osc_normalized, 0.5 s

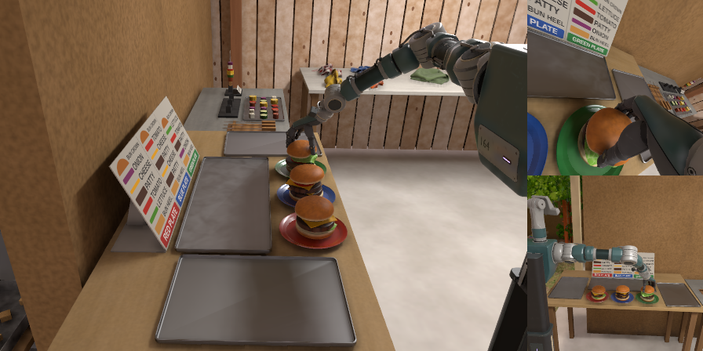R 378 -683 96, 1 0 -100, 80 -60 1, 87, tips 15 -3 126, 21 98 126, 4 100 125, -12 97 121, -28 96 106. Base. Camera 505 677 639, 0 -90 -43, -100 -1 2

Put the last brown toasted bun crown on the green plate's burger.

[-0.007, -0.034, -0.083, 0.000, 0.000, 0.000, -0.74, 0.002, -0.002, -0.007, 0.000, -0.006, -0.001, 0.000, -0.008, 0.000, 0.000, -0.007, -0.001, 0.000, -0.007, -0.003, 0.000, 0.000, 0.000]
